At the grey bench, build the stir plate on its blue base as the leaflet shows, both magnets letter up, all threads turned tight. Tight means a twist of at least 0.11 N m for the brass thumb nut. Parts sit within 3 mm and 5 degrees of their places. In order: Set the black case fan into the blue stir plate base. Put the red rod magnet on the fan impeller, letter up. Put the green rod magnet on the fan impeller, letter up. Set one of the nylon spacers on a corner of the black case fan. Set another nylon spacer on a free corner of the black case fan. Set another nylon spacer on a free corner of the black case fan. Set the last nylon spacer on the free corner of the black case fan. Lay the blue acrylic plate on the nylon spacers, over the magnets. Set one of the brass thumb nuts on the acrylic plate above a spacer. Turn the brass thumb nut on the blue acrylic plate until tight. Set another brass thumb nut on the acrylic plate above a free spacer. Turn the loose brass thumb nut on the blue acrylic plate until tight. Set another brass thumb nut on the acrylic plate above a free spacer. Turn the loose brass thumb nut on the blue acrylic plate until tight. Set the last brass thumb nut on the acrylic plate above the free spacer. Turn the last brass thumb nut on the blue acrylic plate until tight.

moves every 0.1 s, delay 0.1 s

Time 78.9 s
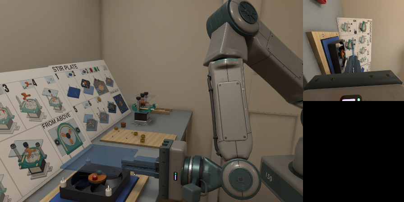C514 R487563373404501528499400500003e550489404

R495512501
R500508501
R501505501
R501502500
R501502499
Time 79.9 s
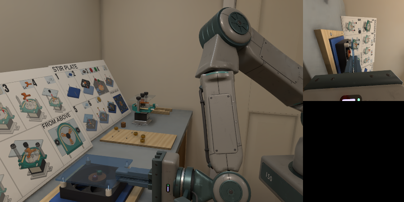C514 R484570374404502528498400500003e546494403

R499502500
R500502500
R500502500
R501502500
R501502500
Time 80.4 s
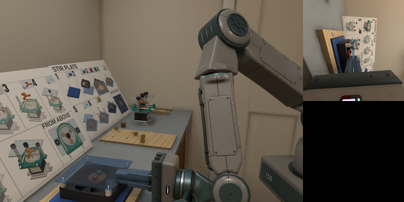C514 R484571374404502528498400500003e545495403

R500502500
hold
hold
hold
hold
R500500500500500499510
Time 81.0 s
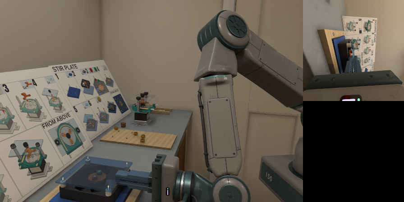C514 R484572374404501528499400500003e545496403

R501499500500500499506
R506499499
R513500498
R519494499
R522490505500499498505
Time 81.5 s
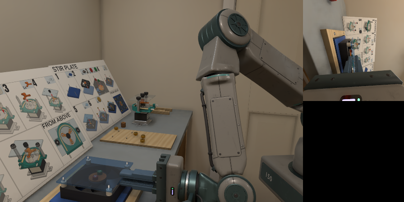C514 R487571374404502528498400500008e545495402

R518487518498497493500e519472524
R513487530497494487505
R509489535496492483500
R507493534497492482500
R505496531497492482500
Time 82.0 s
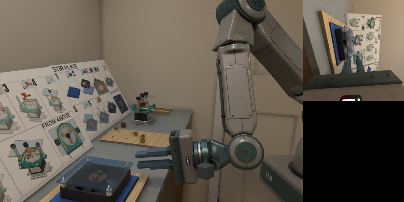C514 R495566385404521519479402504014e558479415

R503498530498491481504
R502500529498491481500
R501502528499491481500
R500503527499492481500
R499503527500492481503
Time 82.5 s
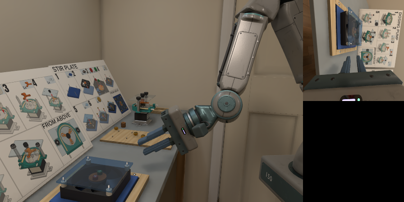C514 R496565400414551504449414502018e584463425

R499504526500491481500
R498506526501491480500
R498506527502492480500
R498505525502491481504
R499505525502491482500
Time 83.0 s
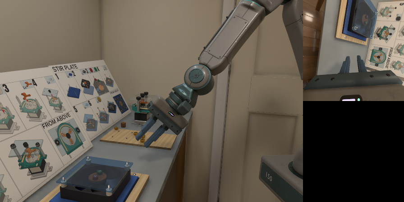C514 R496568414436577494424436491025e594459425

R500505527503491482500
R501506528504492482500
R501506531505492481500
R501507533505492481500
R501507534506492482500
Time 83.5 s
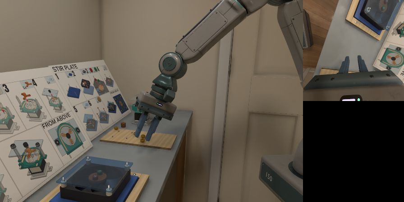C514 R496570429465593491410464476025e587461421

R501507536506492483500
R501508538507492483500
R500512541507492484500
R499515540506493486500
R499518531503496492500
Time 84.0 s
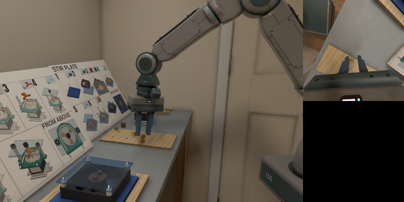C514 R497575448495600499408495460025e573469425

R499519518
R500517507501500500500
R500514501
R499508499
R500503500
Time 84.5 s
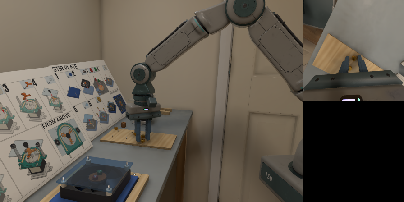C514 R497583455500600501409500458025e566475429

hold
R500500500
R500500499500500500474
hold
R500500500
hold
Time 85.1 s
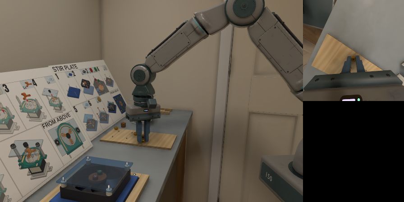C514 R497583455500600501409500458014e565476429

R500499500
R500493500e504498503
R499487498500499500500
R494481488500496500500
R487480475500491500500
R482482465500486500500
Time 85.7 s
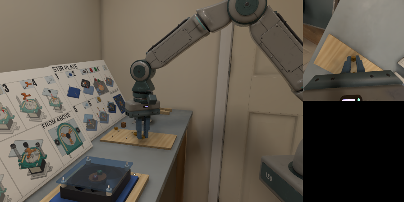C514 R496579453500600501410500457014e567474429

R481487462500482500500
R481491462500479500500
R482492465500479500500
R483492467499479500500
R484492469499479500500
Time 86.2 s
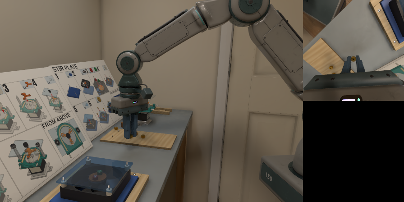C514 R486572435500600501428500431014e564475423

R485493469500479500500
R484493468500480500500
R484492468500480500500
R483491467500479500500
R482491465500479500500
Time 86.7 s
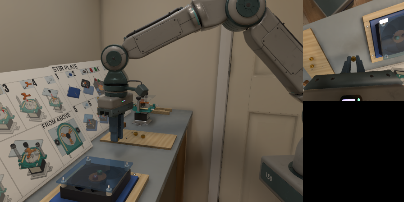C514 R477568419500600500457500410014e560479419

R481492462500480500500
R481494462499482500500
R482497463499485501500
R485500472500490501500
R490503480500492500500
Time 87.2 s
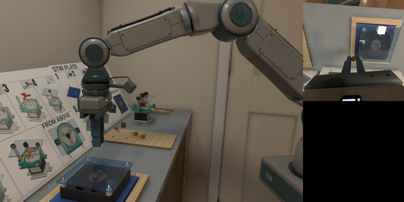C514 R468565401500600500490500401014e552486413

R495503490500476500500
R499501498500456500500
R500500501500445500500
R500500501500443500500
R500500500500442500500e497504515
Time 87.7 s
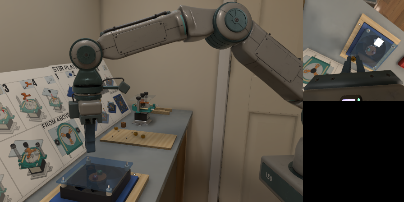C514 R465565395500600500543500410014e549489413

R500499500500442500500
R500500501500442500500
R500500500500442500500
R501500500499442500500
R500500500499442500500
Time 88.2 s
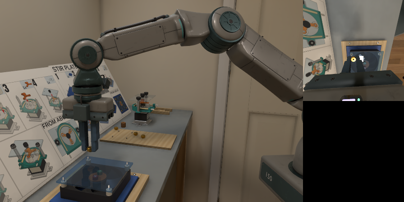C514 R465566395500600500599500489014e548492419

R500500500500442500500
R500499499500442501500
R500500500500442500500
R500500501500446500500e496509512
R500500500500465500500
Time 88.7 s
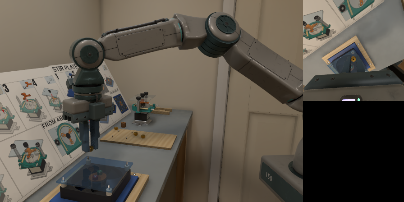C514 R465565395500600500561500579014e547494425

hold
R500500500500498500500
hold
hold
R498503501
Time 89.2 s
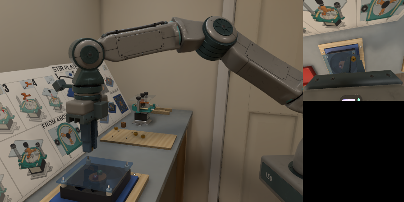C514 R465565396500600500534500594014e546496427

R495507502
R495510502
R497509502
R499507501
R499505501500503500500
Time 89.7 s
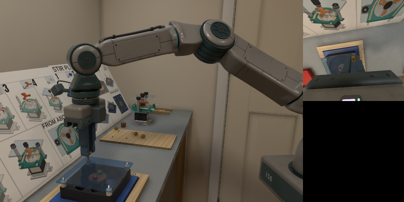C514 R463569396500600500534500594014e545498427

R500503500500523500500
R500502500500544500500
R500502500500557500500
R500502500500559500500
R500502500500560500500
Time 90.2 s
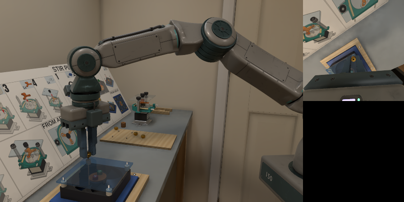C514 R463570396500600500575500566014e545497424

R500502500500560500500
R500502500500560500500
R500502500500559500500e502496491
R500502500500559499500
R500502500500560499500
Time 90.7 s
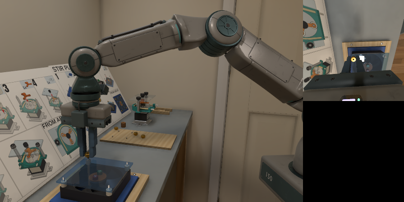C514 R463570396499600500595501468014e546494418

R500502500500560500500
R500502500500560500500
R500502500500560499500
R501502500501560499500
R501502500500560499500
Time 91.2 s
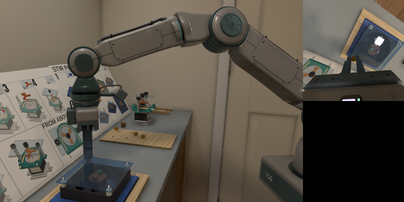C514 R463570396500600500519500402014e547492412

R501502500500559500500
R501502500500559500500
R501502500500560499500e501500490
R501502500500560499500
R501502500500560499500
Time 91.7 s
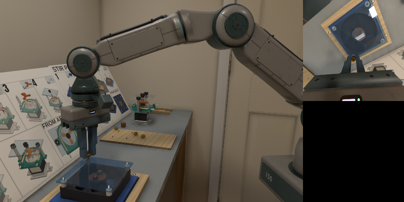C514 R463570396499600500425499434014e548491406

R501502500501560499500
R501502500501560499500
R500502500500559499500
R500502500500559500500
R500502500500560500500
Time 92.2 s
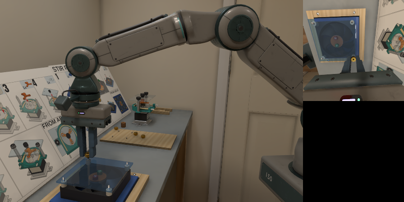C514 R463570396500600500405500532014e549491399

R500502500500556499500
R500502500500537499500
R500502500501515500510
R500502500500503500509
hold
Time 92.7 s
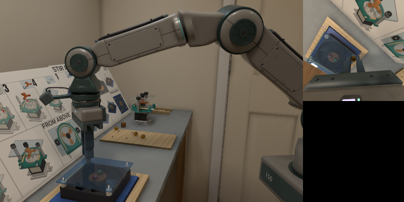C514 R463570396500600500452500588016e549492395

hold
R500499500500496500500
R500500500500476500500
R500500500500455500500
R500500500500443500500
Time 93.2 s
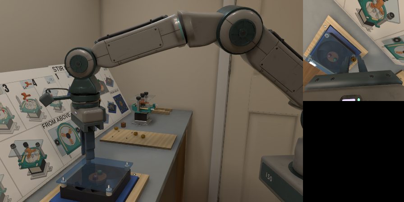C514 R463570396500600500442500581023e549492395

R500499500500441500500e499497516
R501500500500441500500
R501500501500441500500
R500500499500441500500
R500500500499441500500
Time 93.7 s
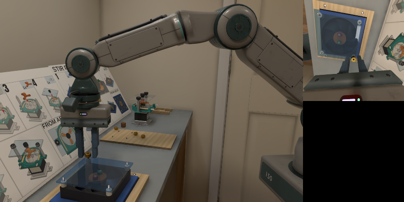C514 R463570396500600500400500493023e548491402

R500500500499440500500
R500500501500440500500
R500500500500441500500
R500500500500441500500
R500500500500441500500
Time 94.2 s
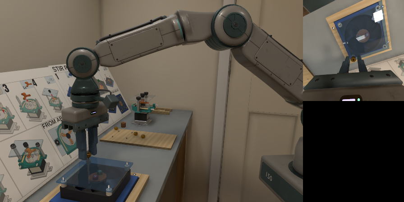C514 R463570396500600500456500410023e548491408

R500499500500441500500
R500499500500440500500
R500500501500440500500
R500500500500441500500e498505515
R500500500500441500500
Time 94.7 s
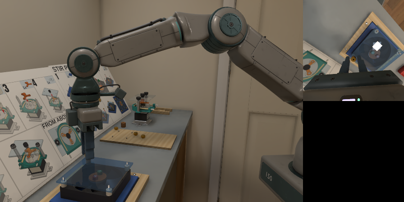C514 R463570396500600500556500417023e547492414

R500500500499441500500
R500500500499441500500
R500500500500441500500
R500500500500441500500
R500500500500440500500
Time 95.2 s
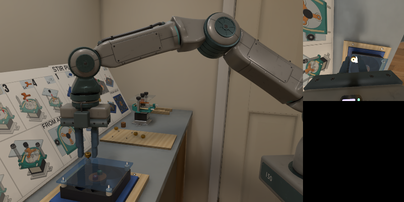C514 R463570396500600500600500507023e546495421

R500499500500440501500
R501500500500441500500
R501500500500445500500e497509512
R500500500499464500500
R500500501499485500500
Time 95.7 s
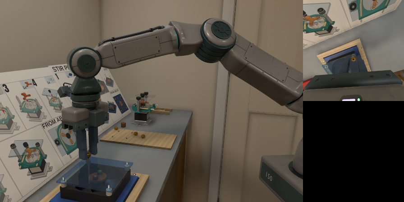C514 R463570396500600500546500589023e545498426

R500499500
hold
hold
hold
R500500500500500500476
hold
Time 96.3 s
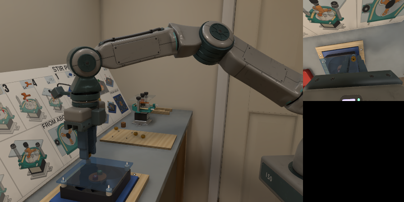C514 R463570396500600500533500594023e544499427

hold
hold
R500500500500504500500
R500500500500523500500
R500500500501545500500
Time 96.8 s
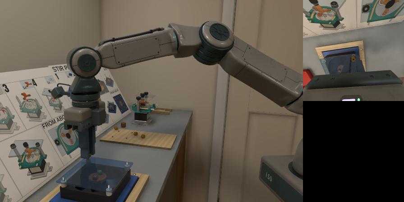C514 R463570396500600500535500594014e544499427

R500500500501557500500
R500500500500559500500
R500501501500559500500
R500501501500559500500
R500501501501559499500
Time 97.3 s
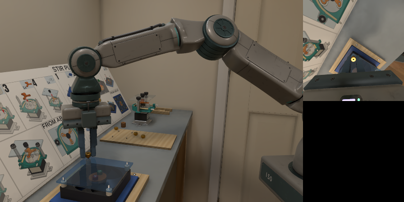C514 R463570396500600500596500529014e546496422

R500501500501560499500
R500501500501560500500e501496490
R500501500500559500500
R500501500500559500500
R500501501500559500500
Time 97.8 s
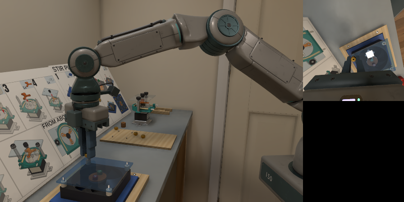C514 R463570396500600500573500432014e547493416

R500501501500560499500
R500501501500560499500
R500501500500559500500
R500501500500559500500
R500501500500559500500
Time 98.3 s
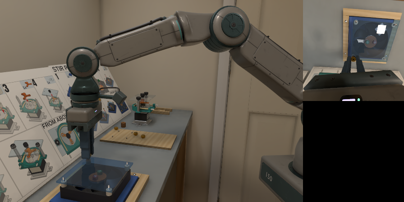C514 R463570396500600500478500402014e548491410

R500501500500559500500
R500501500500559499500
R500501500501560499500
R500501500501560500500e501500490
R500501500501559500500
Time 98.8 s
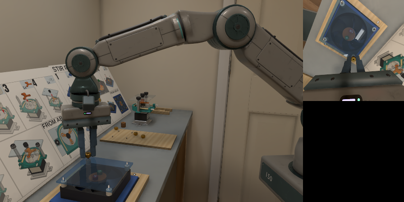C514 R463570396500600500405500470014e548491403

R500501500500559500500
R500501500500559500500
R500501500500560500500
R500501500500556500500
R500501500500536500500
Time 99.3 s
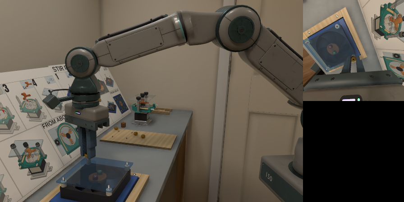C514 R463570396500600500426500568014e549491397

R500501500500514500510
hold
R500501500500500500500
hold
R500500501500496500500
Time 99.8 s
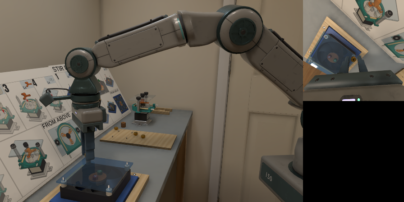C514 R463570396500600500452500588024e549491395

R499500501500476500500
R500500500500455500500
R500499500500443500500
R500499500500441500500
R500500500500441500500
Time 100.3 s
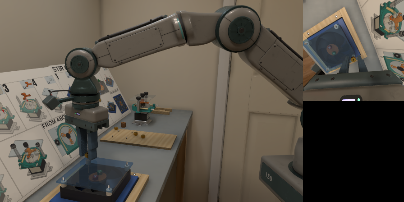C514 R463570396500600500415500552024e549491398

R500500500500441500500
R500500500500441500500
R500500500499441500500
R500500500499441500500
R500500500500440500500
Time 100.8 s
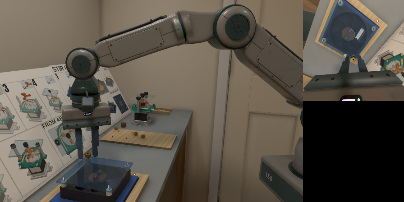C514 R463570396500600500412500453024e548491404

R500500500500440500500e498502515
R500500500500441500500
R500499501500441500500
R501499499500441500500
R500500499500441500500
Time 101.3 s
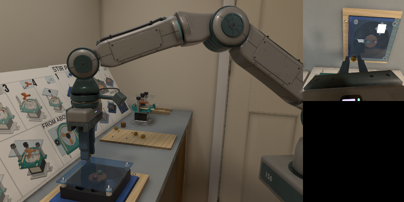C514 R463570397500600500497500400024e547492411

R500500501500441500500
R500500501500441500500
R500500500500440500500
R500500500500440500500e497506515
R500500500500441500500
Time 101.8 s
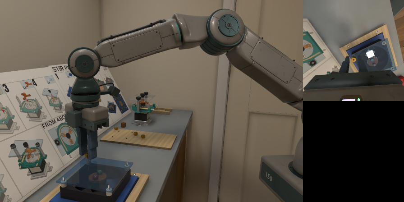C514 R463570396500600500585500447024e547493417

R500500500499441500500
R500500499500441500500
R500500500500441500500
R500499500500441500500
R500500501499441500500
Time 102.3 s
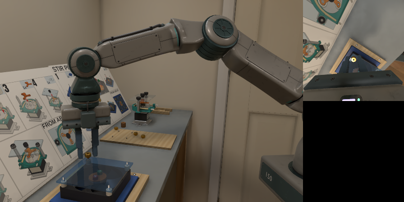C514 R463570396500600500588500547024e545496423

R500500500500444500500
R500500500500463500500
hold
hold
hold
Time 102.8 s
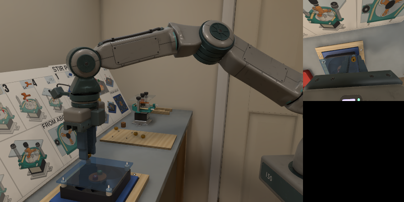C514 R463570396500600500533500594024e544499426

R501500500
R502500500500500500475
hold
hold
hold
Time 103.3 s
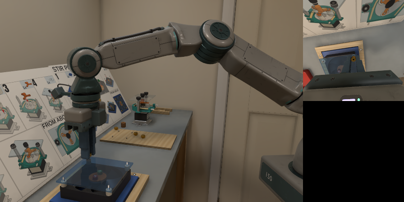C514 R463570396500600500533500594014e545499427

R500500500500504500500
R500500500500523500500
R500500500500545500500e502496495
R500500500500557500500
R500500500500559500500
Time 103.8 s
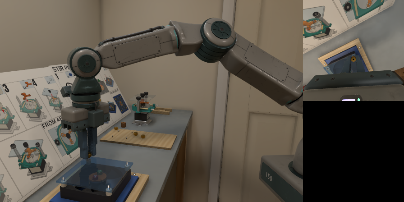C514 R463570396500600500569500573014e545498426

R500500500500559500500
R500500500501559500500
R500500500501559500500
R500500500500559500500
R501500500500560500500
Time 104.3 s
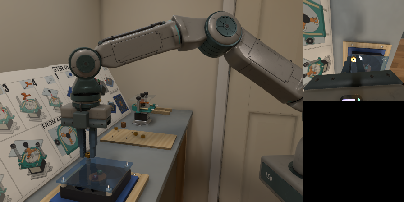C514 R463570396500600500598500478014e546494420

R501500500500560499500
R501500500500559499500e501498490
R501500500500559499500
R501500500500559499500
R501500500500559499500
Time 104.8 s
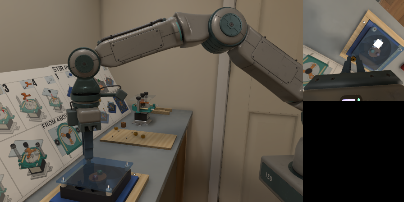C514 R463570396499600500529500404014e547492414

R501500500500559499500
R501500500500560499500
R501500500501560499500
R501500500501559500500
R501501500501559500500
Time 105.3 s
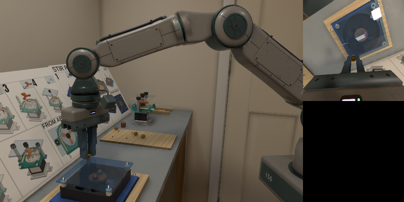C514 R463570397500600500432500427014e548491407

R501501499500559500500e501499490
R501501499500559500500
R501501499500559500500
R501501499500560499500
R500501500500560499500
